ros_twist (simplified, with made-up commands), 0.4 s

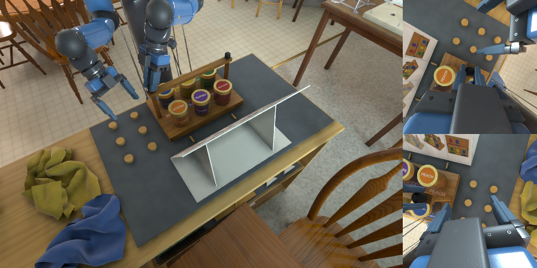R 428 -301 183, 45 21 -87, 43 -91 0, 94. L 419 -193 209, 11 -41 -91, -96 -27 0, 21. Base. Camera 974 -312 723, -48 26 -84, 53 85 -4

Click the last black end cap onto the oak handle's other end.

right_twist: {linear: {x: 0.000, y: 0.000, z: 0.000}, angular: {x: 0.00, y: 0.00, z: 0.00}}
right_gripper: {position: 0.094}
left_twist: {linear: {x: -0.001, y: 0.000, z: -0.034}, angular: {x: 0.00, y: 0.00, z: 0.00}}
left_gripper: {position: 0.000}
cmd_vel: {linear: {x: 0.000, y: 0.000}, angular: {z: 0.000}}
